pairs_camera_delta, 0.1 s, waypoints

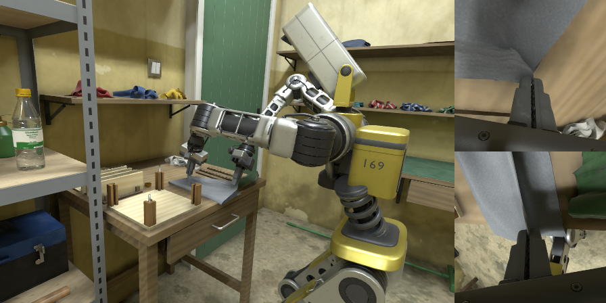R 29 124 1003, -35 91 -22, 47 37 80, 2. L -165 88 1126, -25 82 51, -84 -45 30, 2. Base. Camera 1182, 6 -97 -22

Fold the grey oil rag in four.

R: position x=+3 y=+6 z=+5 rotation rx=+0.0 ry=+0.0 rz=-0.2 grip=-2 | L: position x=+2 y=+6 z=+5 rotation rx=+0.1 ry=+0.0 rz=+0.0 grip=-2 | base forward=+0 left=+0 turn_left=+0.0
